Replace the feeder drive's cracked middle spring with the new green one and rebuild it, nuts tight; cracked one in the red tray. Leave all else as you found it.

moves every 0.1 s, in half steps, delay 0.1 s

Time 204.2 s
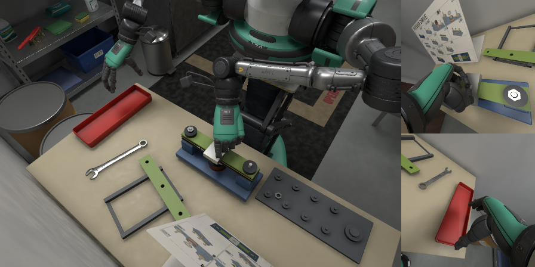C553 R430646419500600500426500433096t515488623i521606624m504606625r487607622l472604602e455595521 L510646348498600501490499599004t517467606i520441608m506455563r490458556l478458551e584576337

L499498503499400498500e419448549
L499498503498442496500
Lt504487493r500499500
L500498500
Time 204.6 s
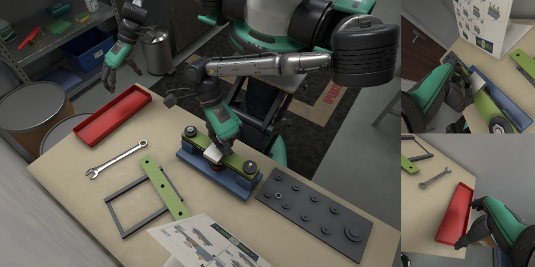C553 R430646419500600500426500433096t515488623i521606624m504606625r487607622l472604602e455595521 L510646349499600499439500579004t517467606i520441608m506455562r490458556l478458551e569569344

hold
Lt502492496i501509495
L499498498502502499500t500499499i500502499
L499498498502504499500t499501500i500499500
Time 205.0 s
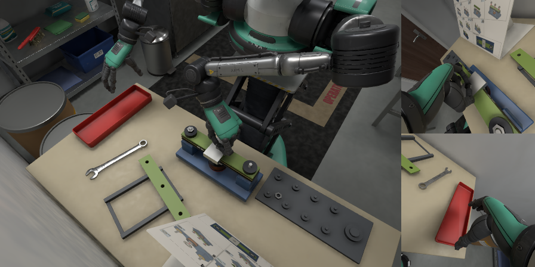C553 R430646419500600500426500433096t515488623i521606624m504606625r487607622l472604602e455595521 L510646349499600500439500579004t518467607i520441608m506455562r490457556l478458551e569569344

L500498500500506500500t499502500i500499500
L500498500500524500500t500502500i500498500
L499500498502564499500t500503500i500498499e537482494
L501500497502598499500t500507501i499492499m500501503r500502502l500501502
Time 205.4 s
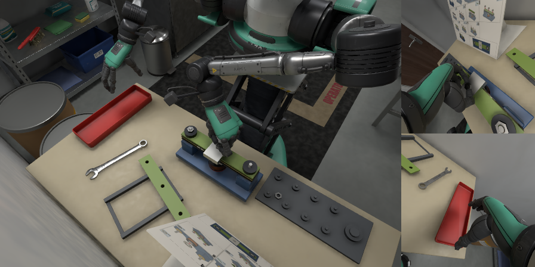C553 R430646419500600500426500433096t515488623i521606624m504606625r487607622l472604602e455595521 L509646348499600500450499586008t517469607i520438609m506455562r490457556l478458551e570569344

L503498496500614500500i498493499m500501507r500502504l500501503e586488481
L501498497500616500500t500503500m500501509r500502507l501502506
L499498498500616500500t500500499l500501504e609508482
L499500498500616500500i499500500m500500505r500500503
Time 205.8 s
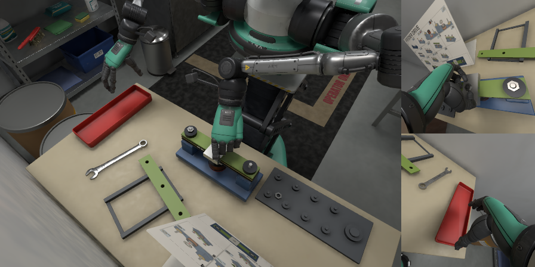C553 R430646419500600500426500433096t515488623i521606624m504606625r487607622l472604602e455595521 L509646348500600501537499593016t517475607i518431608m506457571r490460562l479460556e592567339

L499500498500616500500r500500502l500500502e613526491
L499500498501610502500r500500502
L500498500503598501500
L499500498503586501500r500500502l500500502
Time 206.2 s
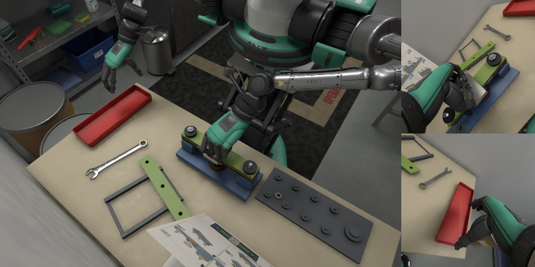C553 R430646419500600500426500433096t515488623i521606624m504606625r487607622l472604602e455595521 L509646348501600500588499547016t517475607i517431608m506457574r490460564l478460558e608571338

L496500497503580501500
L495500498501578502500e515544489
L497500499501578502500l501501501e503562483
L500500500501582502500e489580481
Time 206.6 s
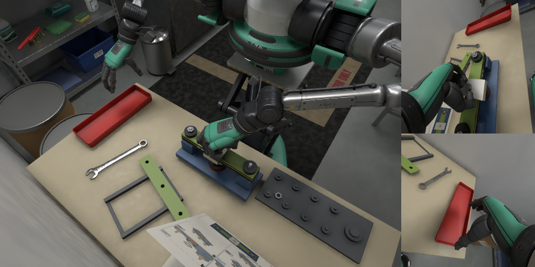C553 R430646419500600500426500433096t515488623i521606624m504606625r487607622l472604602e455595521 L509646348501600500599499484016t517475607i517431608m506457574r490460566l478461559e614581336

L500500500502592499500e471580481
L498502501502604499500
L497500504501612502500
L498500505501616502500e408518493
